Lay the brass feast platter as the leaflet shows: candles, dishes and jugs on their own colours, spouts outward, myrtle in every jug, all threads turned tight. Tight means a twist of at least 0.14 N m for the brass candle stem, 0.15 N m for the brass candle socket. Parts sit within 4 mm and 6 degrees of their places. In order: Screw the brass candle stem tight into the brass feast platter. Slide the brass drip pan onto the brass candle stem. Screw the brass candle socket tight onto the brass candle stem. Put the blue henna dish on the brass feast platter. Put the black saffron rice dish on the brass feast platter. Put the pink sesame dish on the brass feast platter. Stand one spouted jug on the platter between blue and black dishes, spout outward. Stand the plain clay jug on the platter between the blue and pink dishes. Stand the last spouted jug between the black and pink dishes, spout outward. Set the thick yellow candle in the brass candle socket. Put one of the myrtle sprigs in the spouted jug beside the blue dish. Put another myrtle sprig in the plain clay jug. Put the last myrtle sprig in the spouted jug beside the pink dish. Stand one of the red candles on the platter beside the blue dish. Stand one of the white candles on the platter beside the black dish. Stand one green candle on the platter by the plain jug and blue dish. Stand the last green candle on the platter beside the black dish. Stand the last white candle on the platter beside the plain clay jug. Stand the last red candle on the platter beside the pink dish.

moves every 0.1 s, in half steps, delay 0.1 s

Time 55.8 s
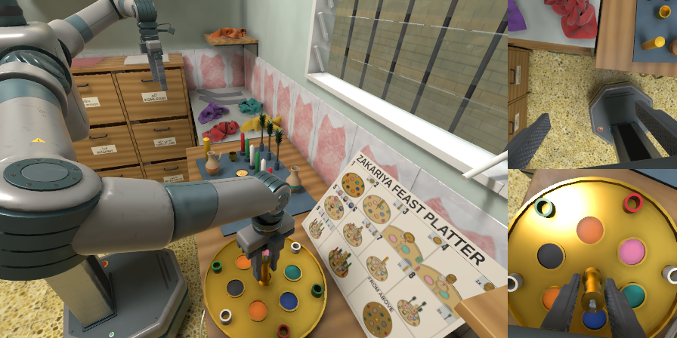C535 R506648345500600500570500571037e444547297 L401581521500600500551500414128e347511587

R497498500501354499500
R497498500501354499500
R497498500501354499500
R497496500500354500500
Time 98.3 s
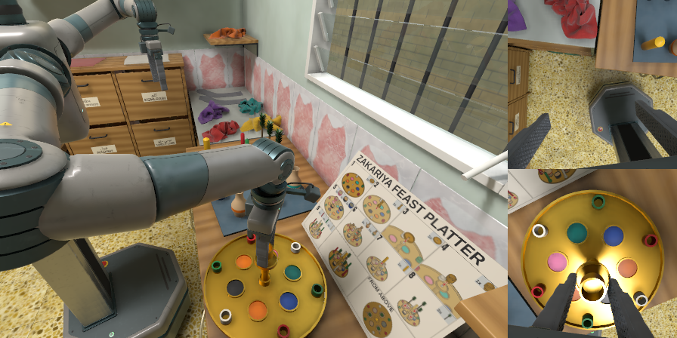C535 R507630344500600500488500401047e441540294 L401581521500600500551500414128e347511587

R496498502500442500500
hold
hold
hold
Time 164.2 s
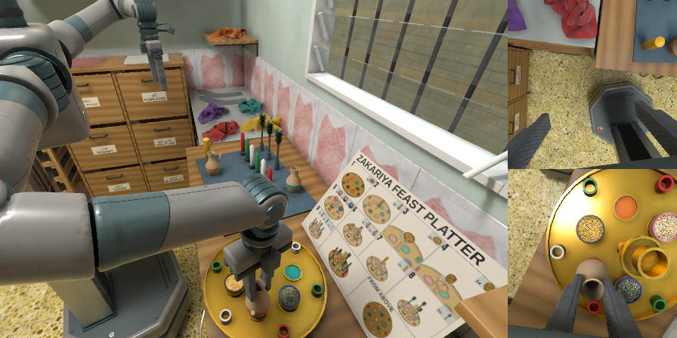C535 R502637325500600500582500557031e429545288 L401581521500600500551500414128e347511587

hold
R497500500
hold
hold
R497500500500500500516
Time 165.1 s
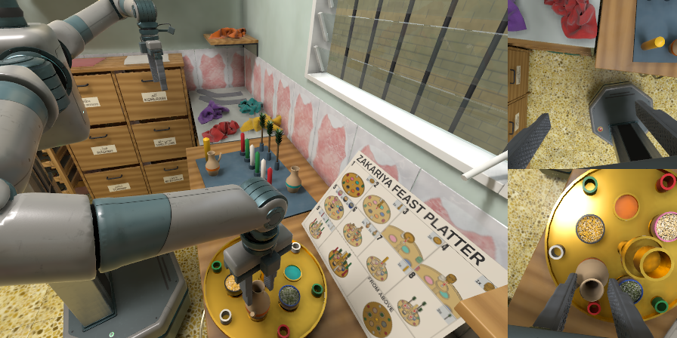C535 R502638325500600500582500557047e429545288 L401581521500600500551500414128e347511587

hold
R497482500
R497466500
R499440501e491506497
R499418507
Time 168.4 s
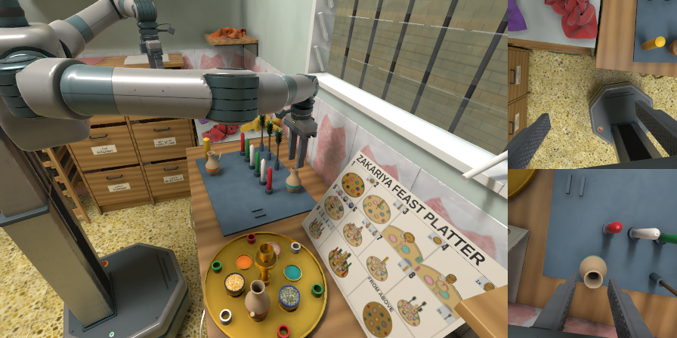C535 R537625437500600500461500592047e488541369 L401581521500600500551500414128e347511587

hold
hold
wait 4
R498498496
hold
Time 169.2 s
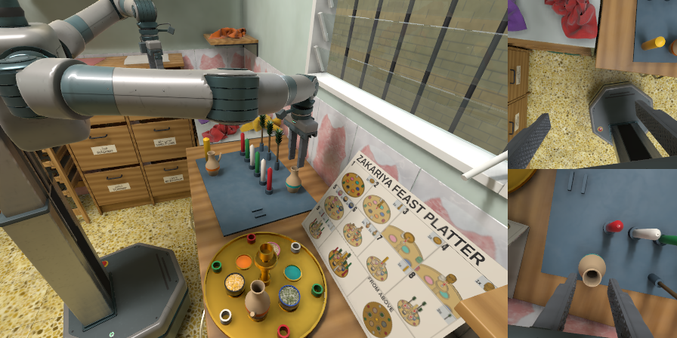C535 R538626438500600500458500591047e488541370 L401581521500600500551500414128e347511587

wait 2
R497498500
hold
R497500500
R499512501
R499528501
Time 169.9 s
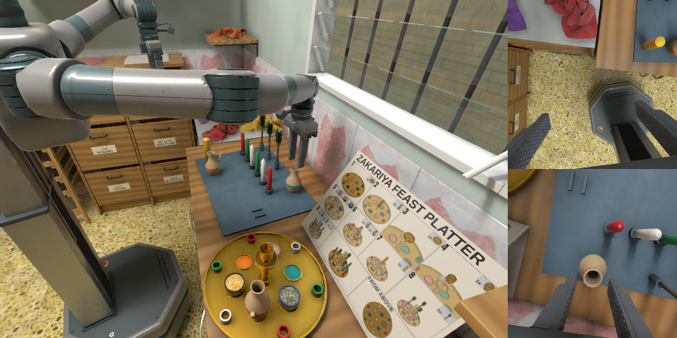C535 R538626438500600500458500591047e488541369 L401581521500600500551500414128e347511587

R499548501
R497558500
R496552499
R497538500
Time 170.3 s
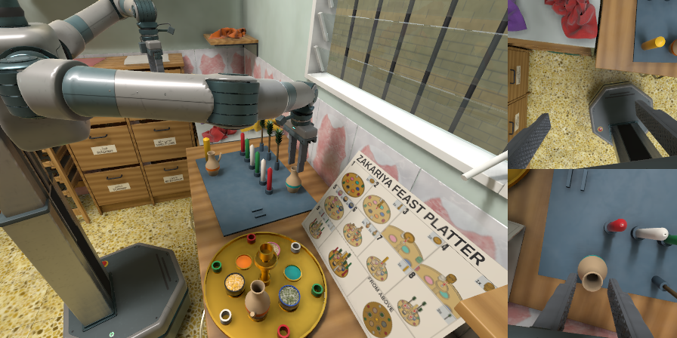C535 R538632438500600500458500591047e488545371 L401581521500600500551500414128e347511587

R497522500
R497512500
hold
hold
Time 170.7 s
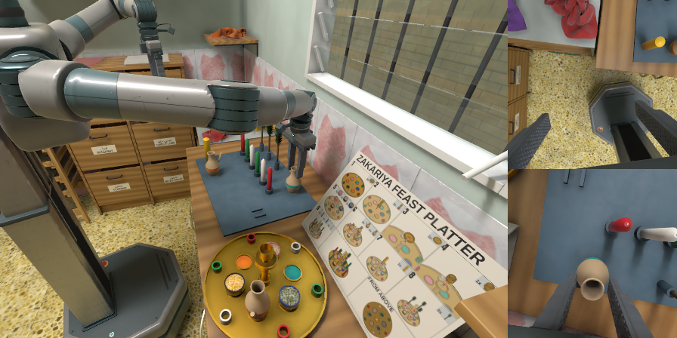C535 R538637438500600500458500591047e488548371 L401581521500600500551500414128e347511587

hold
R499498499500500500460
R497498500500500500460
R497498500500500500467
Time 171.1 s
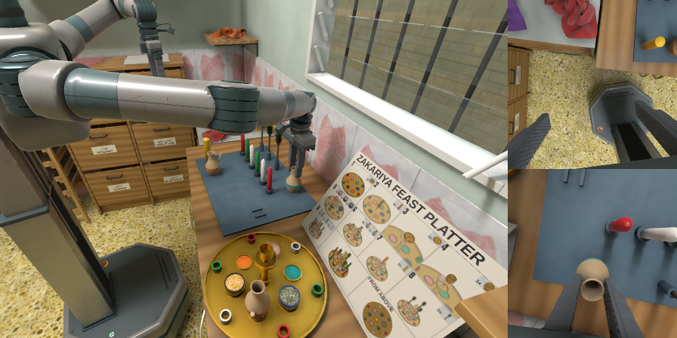C535 R538638438500600500458500591030e488548372 L401581521500600500551500414128e347511587

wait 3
R499488499
R498474496500498500500
R497454483500492500500
R492438465500486500500
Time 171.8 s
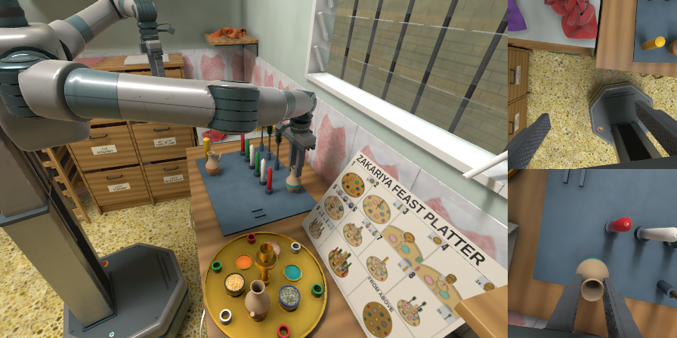C535 R538636438500600500458500591030e488546371 L401581521500600500551500414128e347511587

R487436432500478500500
R484444401500472500500
R482458377500466500500e476474394 Le504502498
R481472366499464501500
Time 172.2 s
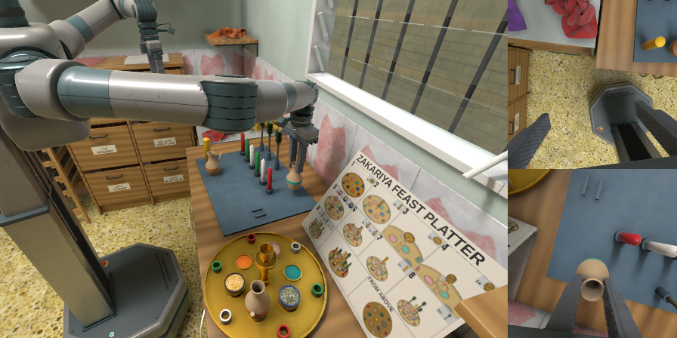C535 R536627427501600500447500585030e486541357 L401581521500600500551500414128e347511587

R480482362499462501500
R478490363499462501500
R480494362500462500500
R480496362500462500500
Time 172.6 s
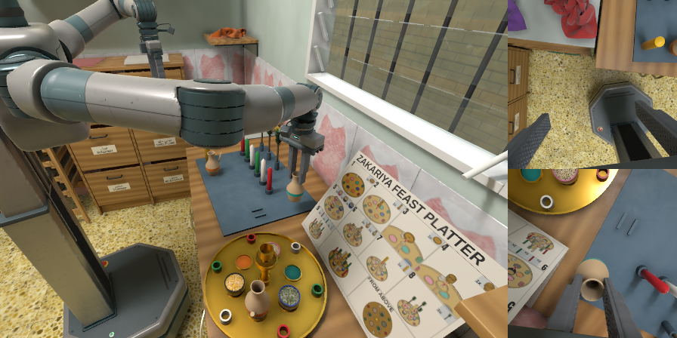C535 R534624408501600500433500574030e481540343 L401581521500600500551500414128e347511586

R478496360500464500500
R477496362499464501500
R477496362499464501500
R477498362499462501500
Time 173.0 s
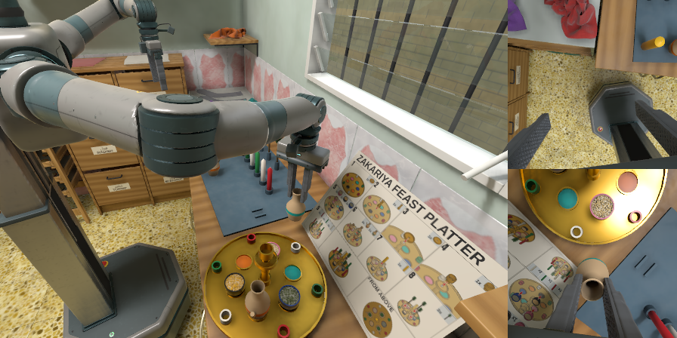C535 R531624384501600500418500557030e470541322 L401581521500600500551500414128e347511587

R478502360500462500500
R480508365500462500500
R482520380500462500500
R484532401499462501500
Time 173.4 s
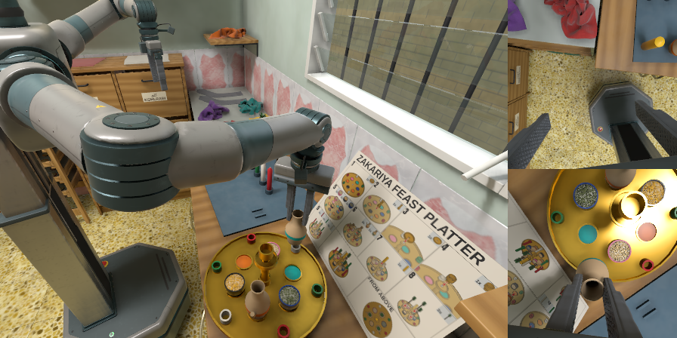C535 R528625362500600501408500538030e459542309 L401581521500600500551500414128e347511587

R486540431499464501500
R491542458500464500500
R494534478499468499500
R496522490499474499500
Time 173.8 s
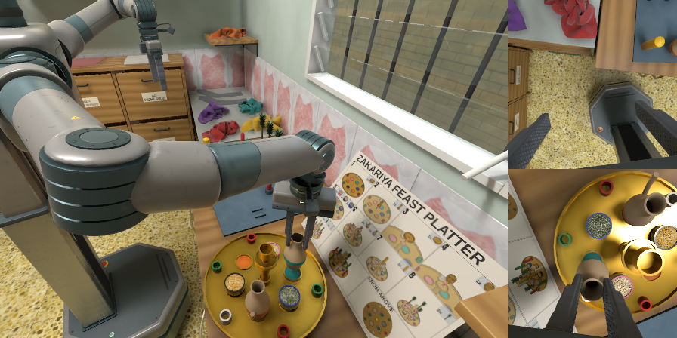C535 R526631351500600500402499521030e456543306 L401581521500600500551500414128e347511587

R497510497499484499500
hold
hold
hold
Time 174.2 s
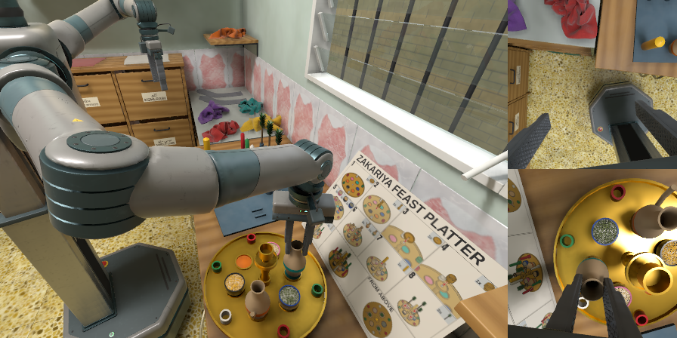C535 R526634350500600500400500510030e456544306 L401581521500600500551500414128e347511587

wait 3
R497496503
hold
hold
R496502502
R496506502
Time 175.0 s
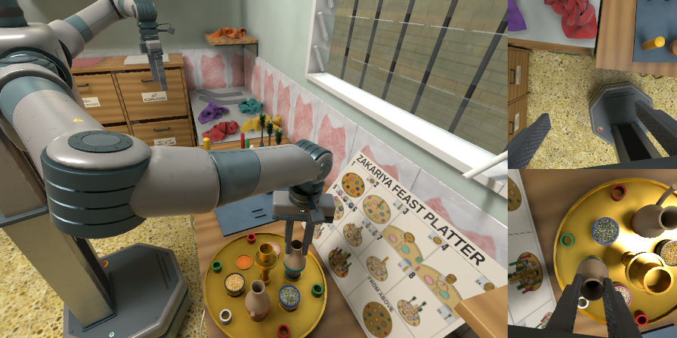C535 R526634350500600500400500510030e456544306 L401581521500600500551500414128e347511587

R494512500
R497514500
R497514500
R497510500
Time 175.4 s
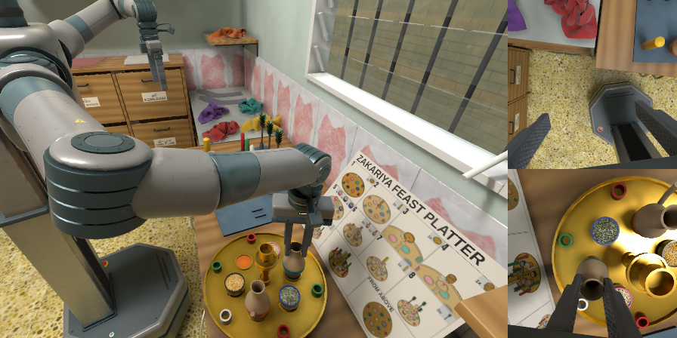C535 R526637350500600500400500510030e456545307 L401581521500600500551500414128e347511587

R497506500
hold
hold
hold
R497498500500500500517
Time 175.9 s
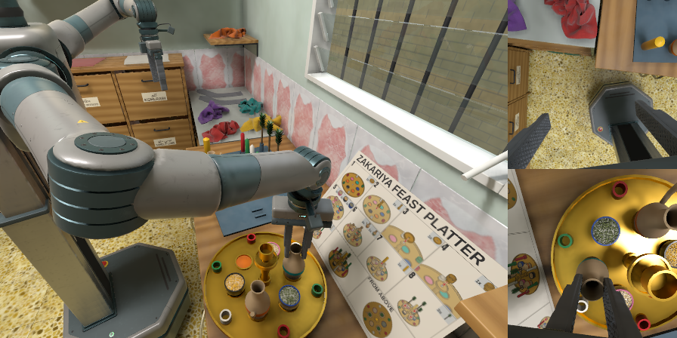C535 R526638350500600500400500510030e456545307 L401581521500600500551500414128e347511587

hold
hold
hold
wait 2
R499482501
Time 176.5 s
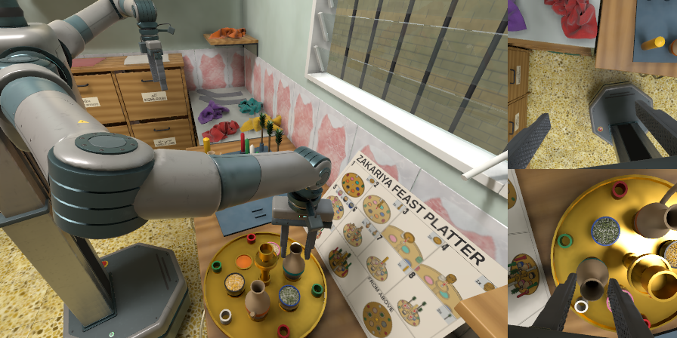C535 R526638350500600500400500510047e456545307 L401581521500600500551500414128e347511587

R497464503e500488497
R493438507e497482494
R486420517
R469418547
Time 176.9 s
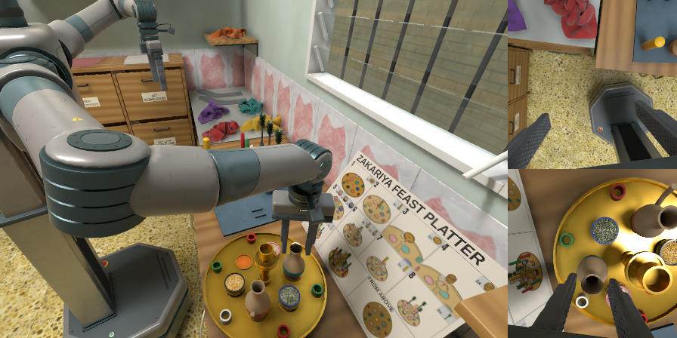C535 R525631351500600500400500509047e455543306 L401581521500600500551500414128e347511587

R450426579500502500500
R435448606500506500500
R426468621500508500500
R422484628500510500500
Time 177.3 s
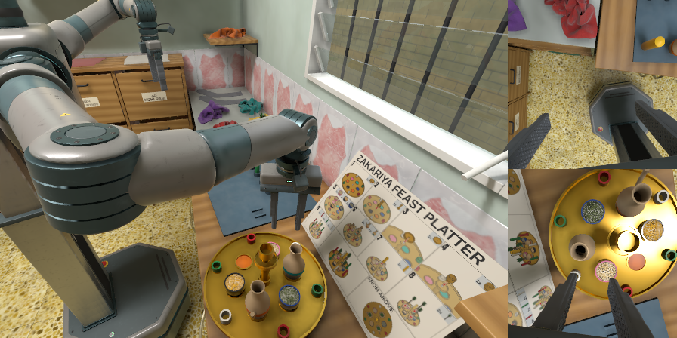C535 R517621365501600500401501512047e456541306 L401581521500600500551500414128e347511587

R420496631501510501500e539494543
R417502631501510501500e545494551
R418504629501510501500e551490560
R418504629501510501500
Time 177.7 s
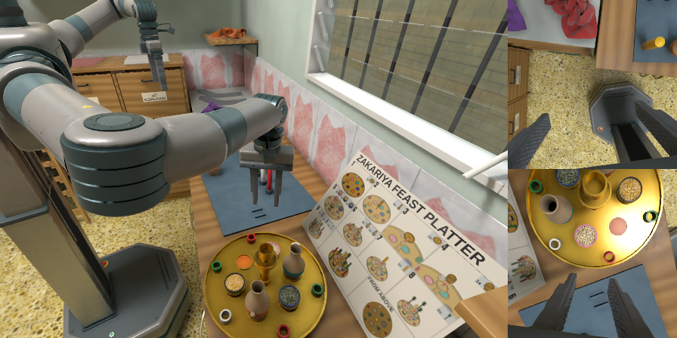C535 R505622386501600500402501517047e462540313 L401581521500600500551500414128e347511587

R420502631501510501500
R418504629501510501500
R417506631501510501500
R418506629501510501500e562498603
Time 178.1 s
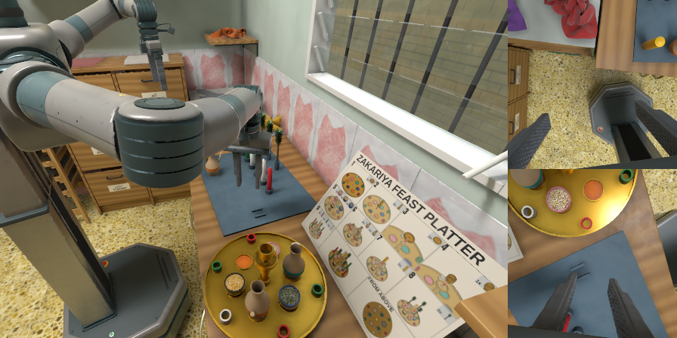C535 R494622404500600500402501522047e469540321 L401581521500600500551500414128e347511586

R420504631501510501500
R420504631500510500500
R420504631500512500500
R418506629500510500500
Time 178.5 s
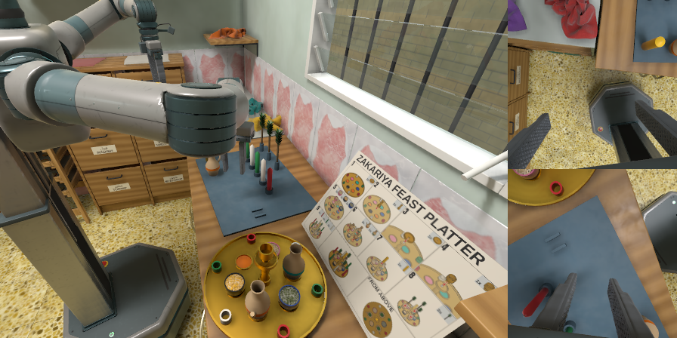C535 R482623424500600500404500528047e479540338 L401581521500600500551500414128e347511586

R418506629501510501500e543506643
R418504629501510501500e536506648
R420504628503510500500e528506651
R426504618503510500500e517508641
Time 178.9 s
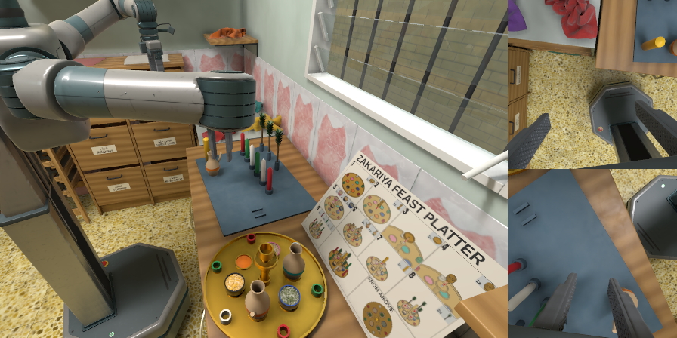C535 R468625448500600499406500534047e488541367 L401581521500600500551500414128e347511586

R435504603503510500500
R447502582501510501500
R459502563500510500500
R471500542500510500500
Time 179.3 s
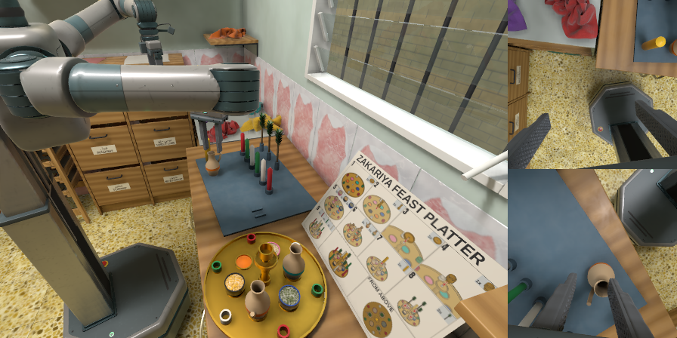C535 R459625463500600500408500539047e489542385 L401581522500600500551500414128e347511586

R481500526
hold
R496498504503502500500
hold
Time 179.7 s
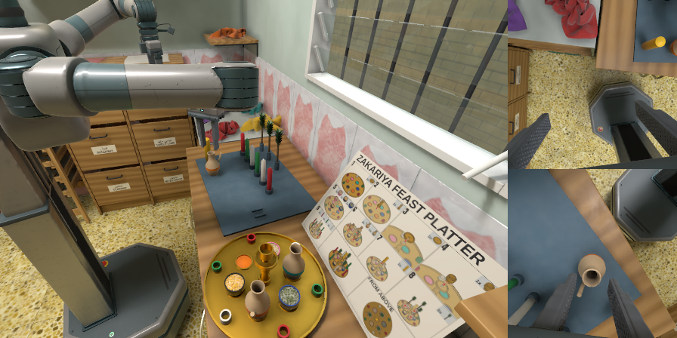C535 R457626466500600500409500542047e489542389 L401581522500600500551500414128e347511586

hold
R499500499500500500500
hold
R499508499
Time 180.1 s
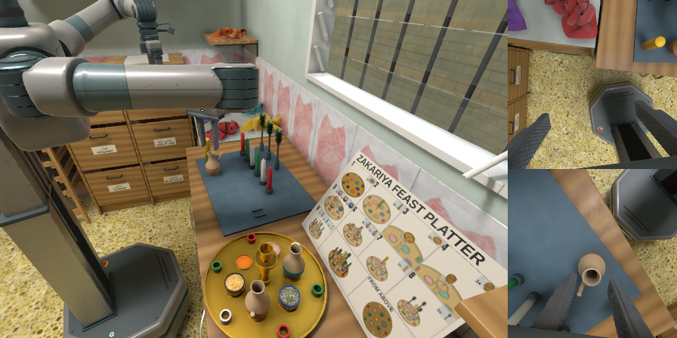C535 R457626466500600500409500542047e489543389 L401581521500600500551500414128e347511586

R500522497
R500540494
R501554496
R500556497
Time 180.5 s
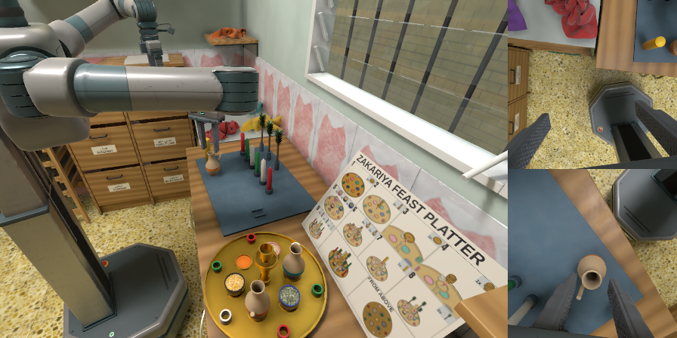C535 R457631466500600500409500542047e489546389 L401581522500600500551500414128e347511586

R499548499
R499532499
R499518499
hold
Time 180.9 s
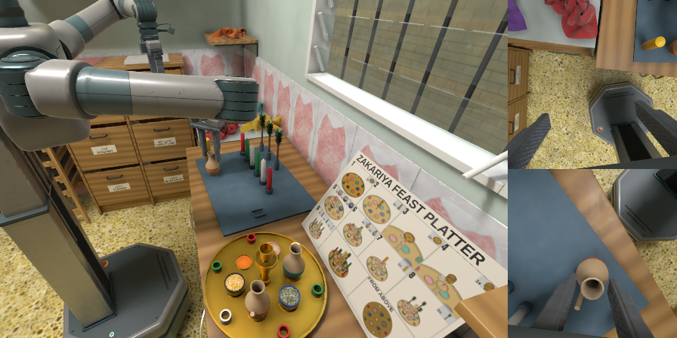C535 R457637466500600500409500542047e488550389 L401581522500600500551500414128e347511586

hold
hold
R499500499500500500460
R499500499500500500460
R499500499500500500467
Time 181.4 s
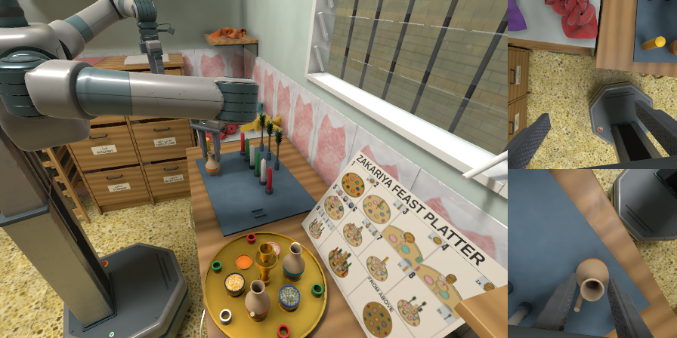C535 R457638466500600500409500542031e488551389 L401581521500600500551500414128e347511586

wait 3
R498488496e501488499
R500476494e501480499
R505456483500492500500
R511440466500484500500
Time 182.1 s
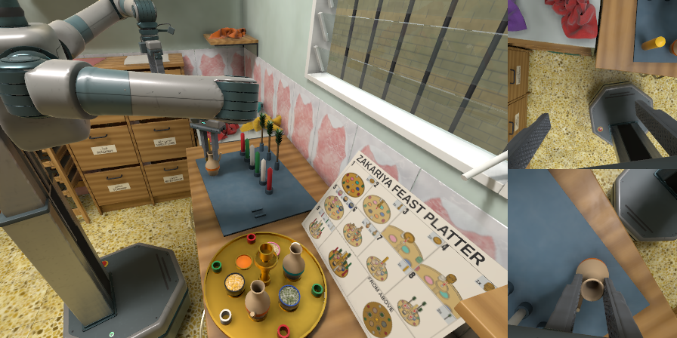C535 R457636466500600500409500542031e489548389 L401581522500600500551500414128e347511586

R520438433500472500500
R529444403500462500500
R535460379500456500500
R539472369500454500500e482474353
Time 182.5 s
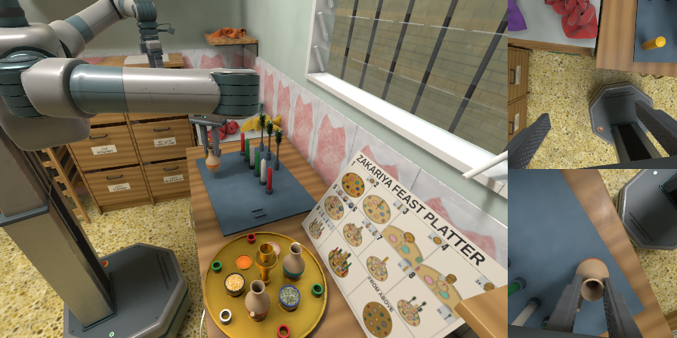C535 R461627455500600500404500528031e489542374 L401581522500600500551500414128e347511587

R541484365500452500500e473482355
R544490365499452501500e464486355
R542496363497452500500e457496351
R542496363497454500500e447496356
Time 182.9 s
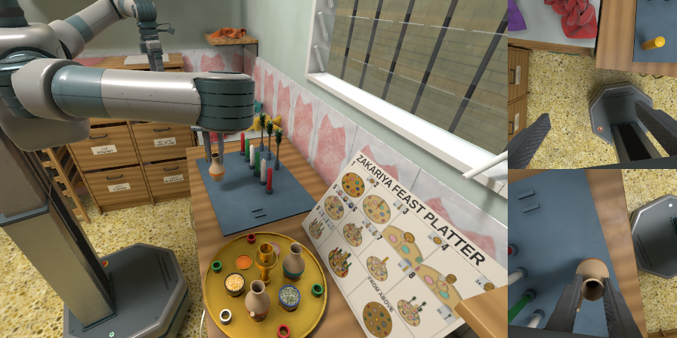C535 R468625434500600501400500502031e483540349 L401581521500600500551500414128e347511586

R542498363499454499500e439498361
R542498363499452499500e432500366
R541498365500452500500e423504372
R541496365500452500500e418504377
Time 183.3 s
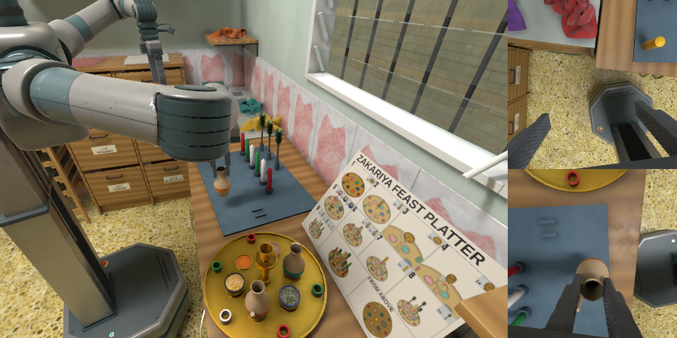C535 R474625415500600500402500479031e476539332 L401581521500600500551500414128e347511587

R541498365500452500500
R544498365499452499500
R542498363499452499500
R544498365499452499500
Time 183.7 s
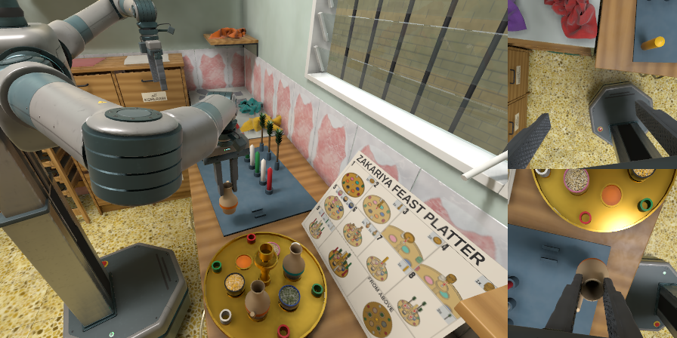C535 R482624391500600501412500452031e458541308 L401581521500600500551500414128e347511587

R541502365499452499500
R539508369499452499500
R535520382499452499500
R529532403499452499500
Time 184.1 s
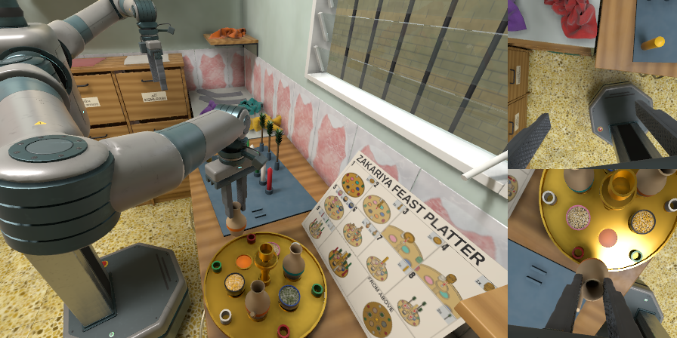C535 R489625370500600501428500431031e444543296 L401581521500600500551500414128e347511587

R521540432499452499500
R510542457499454499500
R505534477499460499500
R501522490499466499500
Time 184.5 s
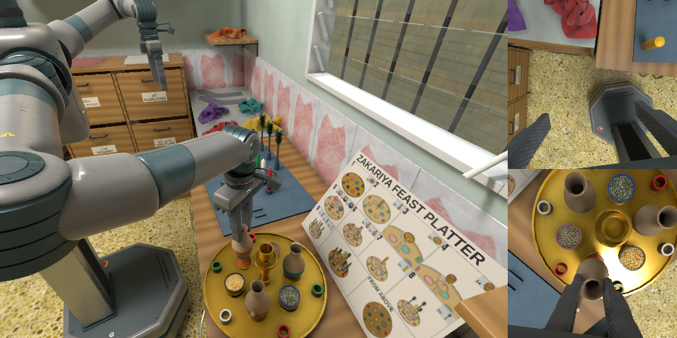C535 R492632359500600501448500414031e440544294 L401581521500600500551500414128e347511587

R497512497
R497504500500488500500
hold
hold
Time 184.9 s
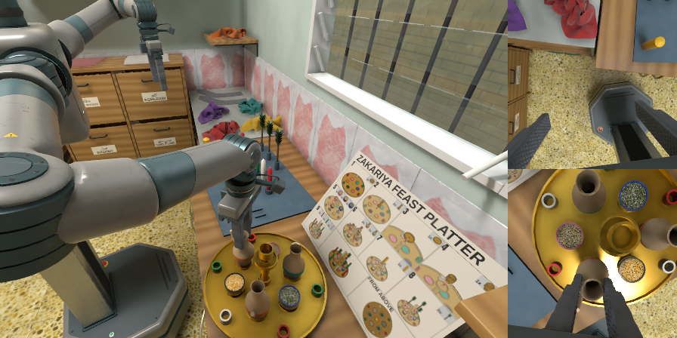C535 R492634358500600500459500409031e441544294 L401581521500600500551500414128e347511587

hold
hold
R497500503
R497506503
R497512503
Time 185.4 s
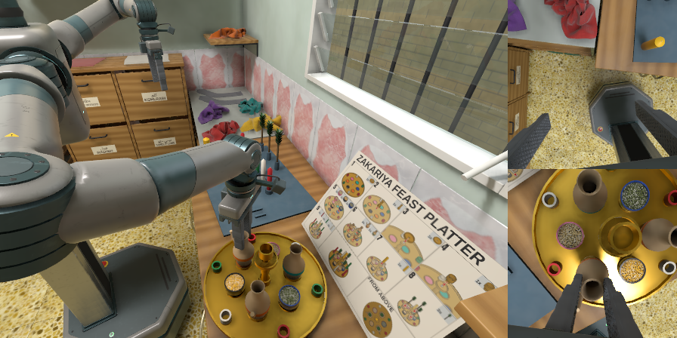C535 R492635358500600500459500409031e441544294 L401581521500600500551500414128e347511587

R497514503
R497514500
R497510500
R497506500
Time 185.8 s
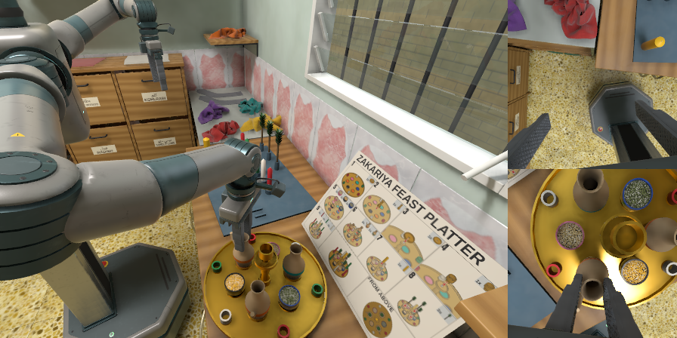C535 R492638358500600500459500409031e442544295 L401581521500600500551500414128e347511587

hold
hold
R497500500500500500516
hold
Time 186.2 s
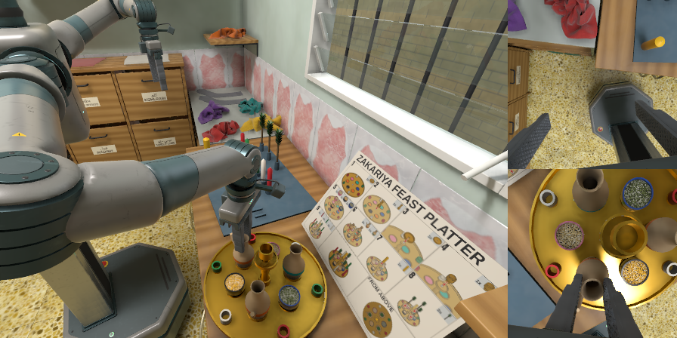C535 R492638358500600500459500409032e442544295 L401581521500600500551500414128e347511586

hold
hold
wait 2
R497482503
R497464503
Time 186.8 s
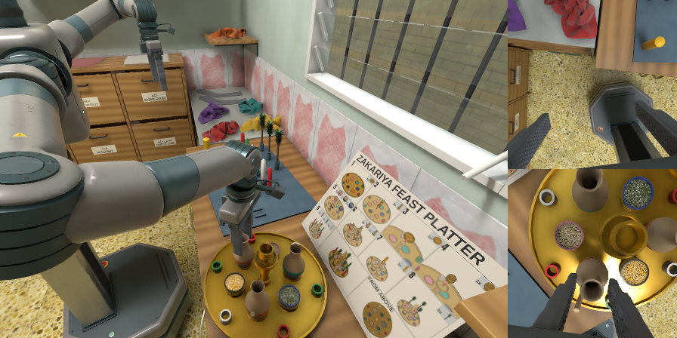C535 R492638358500600500459500409047e442544295 L401581521500600500551500414128e347511586

R496438507
R492418514
R483406541
R473404574500502500497
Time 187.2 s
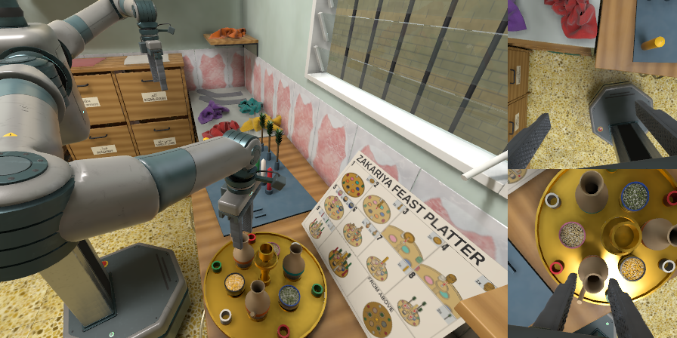C535 R492629360500600500459500409047e441543294 L401581521500600500551500414128e347511587

R464412604
R459426621500504500500e573478556 Le503504500
R455440631500504500500
R452448634500506500500
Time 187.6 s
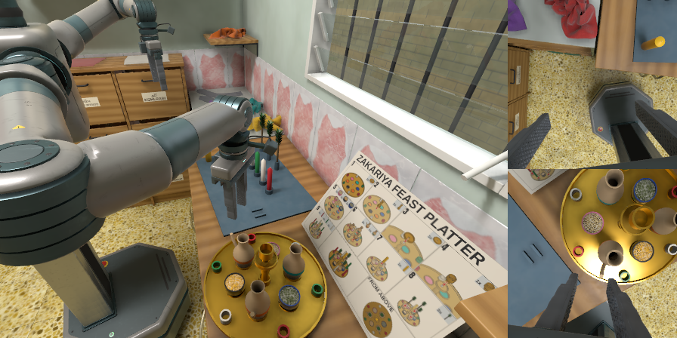C535 R487616375500600500458500409044e450541301 L401581521500600500551500414128e347511587

R449452637
R448456638499506501500
R448458638
R450458640501504501500e589460624
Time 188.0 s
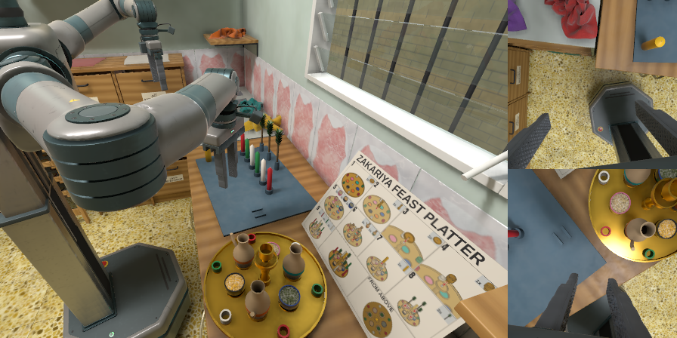C535 R481609394501600500456500410044e461537312 L401581521500600500551500414128e347511587

R451458638501504501500e582460631
R451458638501504501500e575456638
R451458638501506501500e567456644
R451460638
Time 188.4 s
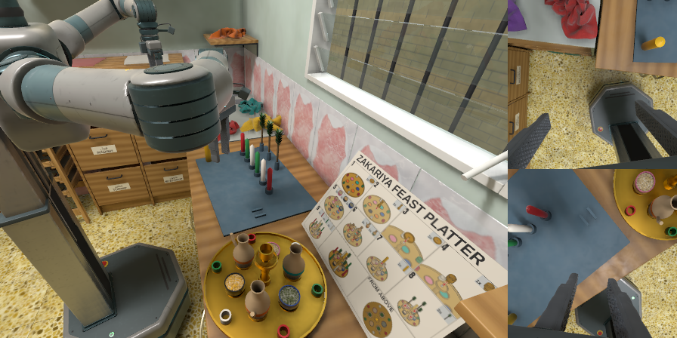C535 R473602419500600499453499412044e478529338 L401581521500600500551500414128e347511587

R449458637503506500500
R449458637
R449458637501504499500e529460658
R449460637500504500500e519460662
